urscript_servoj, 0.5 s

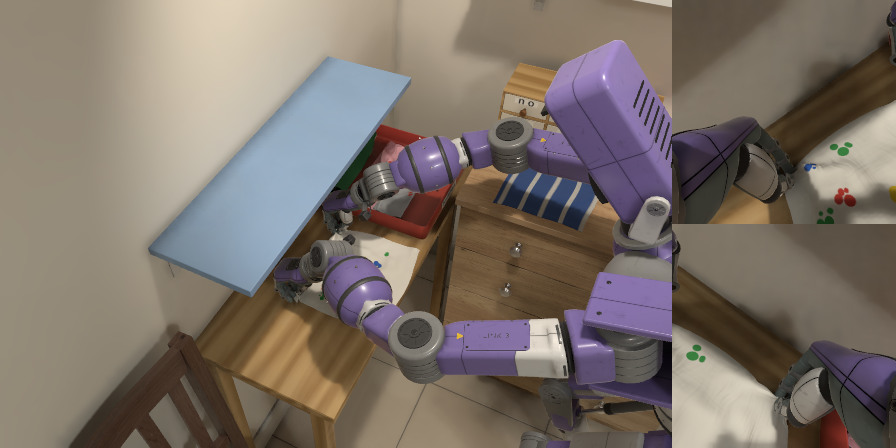R joints 113 13 -100 51 61 -47 52, 728 -64 22, 1 1 -100, 100 3 1, 0, tips 16 44 122, 20 56 126, 4 53 124, -12 49 121. L joints 105 24 -83 59 50 -53 47, 722 144 21, 1 0 -100, -100 -3 -1, 0, tips 17 -44 122, 22 -58 125, 4 -53 124, -12 -51 122. Torso joints 343. Base. Camera 190 826 1168, 35 -58 -73, -88 -48 -4
servoj([1.9721, 0.2253, -1.7511, 0.8878, 1.0607, -0.8166, 0.9157]) # right
rq_move(255) # right
set_thumb([0.016, 0.044, 0.122]) # right
set_index([0.020, 0.056, 0.126]) # right
set_middle([0.004, 0.053, 0.124]) # right
set_ring([-0.012, 0.049, 0.121]) # right
servoj([1.8376, 0.4241, -1.4532, 1.0280, 0.8759, -0.9250, 0.8176]) # left
rq_move(255) # left
set_thumb([0.017, -0.044, 0.122]) # left
set_index([0.022, -0.058, 0.125]) # left
set_middle([0.004, -0.053, 0.124]) # left
set_ring([-0.012, -0.051, 0.122]) # left
set_torso([0.343])
set_base([0.000, 0.000, 0.0000])

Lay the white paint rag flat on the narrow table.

servoj([1.9559, 0.1620, -1.7222, 0.7411, 1.1302, -0.8013, 0.7946]) # right
set_thumb([0.018, 0.060, 0.115]) # right
set_index([0.020, 0.042, 0.120]) # right
set_middle([0.004, 0.049, 0.122]) # right
servoj([1.8421, 0.3708, -1.4399, 0.9118, 0.9161, -0.9002, 0.7428]) # left
set_thumb([0.018, -0.058, 0.116]) # left
set_index([0.020, -0.045, 0.120]) # left
set_middle([0.004, -0.051, 0.122]) # left
set_ring([-0.012, -0.052, 0.122]) # left
